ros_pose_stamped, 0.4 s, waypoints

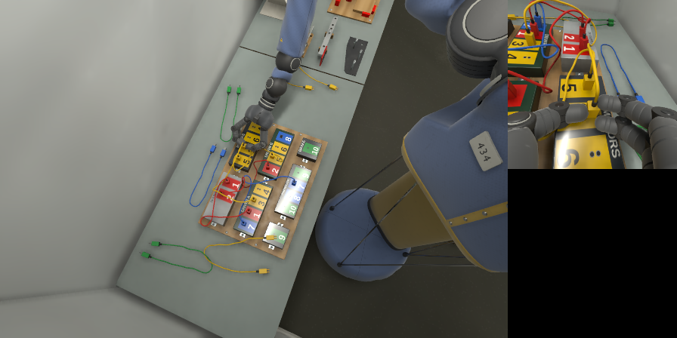R 521 -480 915, 69 39 -62, 57 -81 13, 9, tips 0 -17 159, 15 15 160, -15 14 161. Base. Camera 607 -16 2005, -8 -31 -95, -92 38 -5
pose: {position: {x: 0.5213, y: -0.4796, z: 0.9154}, orientation: {x: -0.848, y: -0.298, z: -0.432, w: 0.077}}
gripper: {position: 0.0088}
thumb: {thumb_x: 0.0000, thumb_y: -0.0167, thumb_z: 0.1588}
index: {index_x: 0.0152, index_y: 0.0148, index_z: 0.1603}
middle: {middle_x: -0.0152, middle_y: 0.0144, middle_z: 0.1607}
base: {forward: 0.0000, left: 0.0000, turn_left: 0.000}

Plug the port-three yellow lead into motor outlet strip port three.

pose: {position: {x: 0.5208, y: -0.4797, z: 0.9078}, orientation: {x: -0.848, y: -0.298, z: -0.431, w: 0.077}}
gripper: {position: 0.0000}
thumb: {thumb_x: 0.0000, thumb_y: 0.0013, thumb_z: 0.1472}
index: {index_x: 0.0152, index_y: -0.0012, index_z: 0.1513}
middle: {middle_x: -0.0152, middle_y: -0.0016, middle_z: 0.1517}
